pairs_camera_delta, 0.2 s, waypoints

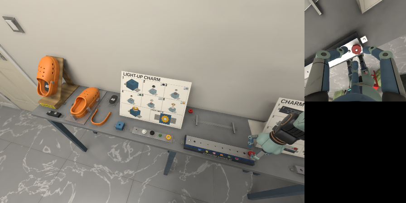R 512 248 637, 0 65 76, 27 73 -62, 43, tips 0 -29 147, 25 15 147, -26 15 146. Base. Camera 730, 0 -65 -76

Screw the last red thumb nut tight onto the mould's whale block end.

position x=-14 y=-19 z=+5 rotation rx=+2.0 ry=-5.3 rz=-10.0 grip=-1 thumb thumb_x=+0 thumb_y=-1 thumb_z=-1 index index_x=+0 index_y=+0 index_z=+0 middle middle_x=+0 middle_y=+0 middle_z=+0 | base forward=+0 left=+0 turn_left=+0.0
